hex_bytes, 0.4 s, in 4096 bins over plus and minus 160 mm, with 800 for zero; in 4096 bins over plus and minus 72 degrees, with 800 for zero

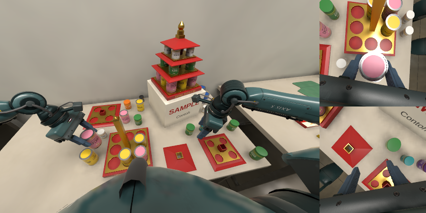R 180 395 266, -17 98 6, 34 0 94, 63. L -283 391 226, 40 92 1, 3 0 -100, 52. Base. Head -10 44. Camera 1296, 0 69 72, 100 0 0

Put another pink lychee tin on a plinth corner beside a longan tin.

8008008008008008006CD9EBA45B087C77F287DA09800800800800800
